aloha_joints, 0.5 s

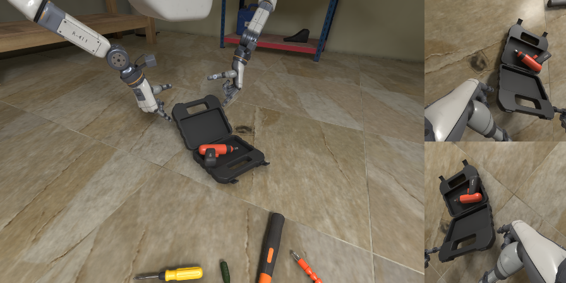R joints 5 69 -85 119 17 -22 138, 117 -106 153, -25 85 -46, 43 -32 -84, 72, tips 15 -12 123, 15 105 124, 6 44 75, -10 40 66, -22 39 59. L joints -6 65 -64 119 42 -32 105, 133 97 155, -36 -80 -47, -48 -27 84, 71, tips 15 12 123, 15 -104 124, 6 -44 74, -10 -40 66, -21 -39 60. Torso joints 18. Camera 763 -429 490, -64 51 -57, 61 79 2
[-0.109, 1.133, -1.117, 2.075, 0.727, -0.557, 1.828, 0.73, 0.015, 0.012, 0.123, 0.015, -0.104, 0.124, 0.006, -0.044, 0.074, -0.010, -0.040, 0.066, -0.021, -0.039, 0.060, 0.087, 1.210, -1.484, 2.084, 0.289, -0.379, 2.410, 0.75, 0.015, -0.012, 0.123, 0.015, 0.105, 0.124, 0.006, 0.044, 0.075, -0.010, 0.040, 0.066, -0.022, 0.039, 0.059, 0.018]

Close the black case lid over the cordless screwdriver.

[-0.064, 1.106, -1.093, 2.177, 0.672, -0.684, 1.968, 0.74, 0.015, 0.012, 0.123, 0.015, -0.105, 0.124, 0.006, -0.044, 0.074, -0.010, -0.040, 0.066, -0.021, -0.039, 0.059, 0.294, 1.226, -1.550, 2.168, 0.544, -0.479, 2.242, 0.75, 0.015, -0.013, 0.123, 0.016, 0.105, 0.124, 0.006, 0.043, 0.074, -0.010, 0.040, 0.066, -0.022, 0.039, 0.059, 0.018]
